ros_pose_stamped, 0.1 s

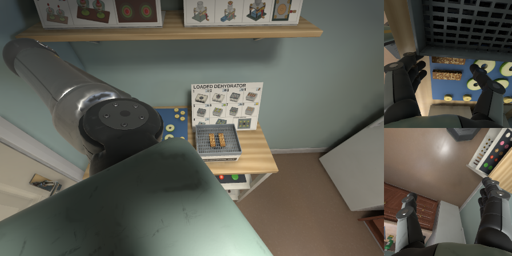R 489 -272 459, 0 0 -100, 0 100 0, 126, tips 0 -75 145, 23 74 147, 0 74 147, -23 74 147. L 122 536 58, 0 0 -100, 51 86 0, 91, tips 0 55 145, 23 -54 147, 0 -54 146, -23 -53 147. Base. Head 58 52. Camera 93 65 783, 33 52 -79, 85 -53 0
right_pose: {position: {x: 0.4892, y: -0.2718, z: 0.4593}, orientation: {x: 0.000, y: -1.000, z: 0.000, w: 0.001}}
right_gripper: {position: 0.1261}
right_thumb: {thumb_x: 0.0000, thumb_y: -0.0753, thumb_z: 0.1451}
right_index: {index_x: 0.0230, index_y: 0.0736, index_z: 0.1467}
right_middle: {middle_x: 0.0000, middle_y: 0.0736, middle_z: 0.1467}
right_ring: {ring_x: -0.0230, ring_y: 0.0736, ring_z: 0.1467}
left_pose: {position: {x: 0.1220, y: 0.5358, z: 0.0582}, orientation: {x: -0.265, y: -0.964, z: -0.001, w: 0.000}}
left_gripper: {position: 0.0911}
left_thumb: {thumb_x: 0.0000, thumb_y: 0.0552, thumb_z: 0.1449}
left_index: {index_x: 0.0230, index_y: -0.0537, index_z: 0.1465}
left_middle: {middle_x: 0.0000, middle_y: -0.0536, middle_z: 0.1464}
left_ring: {ring_x: -0.0230, ring_y: -0.0534, ring_z: 0.1467}
base: {forward: 0.0000, left: 0.0000, turn_left: 0.000}
head: {pan: 1.008, tilt: 0.910}

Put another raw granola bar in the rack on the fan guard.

right_pose: {position: {x: 0.4890, y: -0.2718, z: 0.4593}, orientation: {x: 0.000, y: -1.000, z: 0.000, w: 0.001}}
left_pose: {position: {x: 0.1222, y: 0.5356, z: 0.0375}, orientation: {x: -0.265, y: -0.964, z: -0.001, w: 0.000}}
left_gripper: {position: 0.0908}
left_thumb: {thumb_x: 0.0000, thumb_y: 0.0557, thumb_z: 0.1449}
left_index: {index_x: 0.0230, index_y: -0.0536, index_z: 0.1465}
left_middle: {middle_x: 0.0000, middle_y: -0.0534, middle_z: 0.1464}
left_ring: {ring_x: -0.0230, ring_y: -0.0537, ring_z: 0.1467}
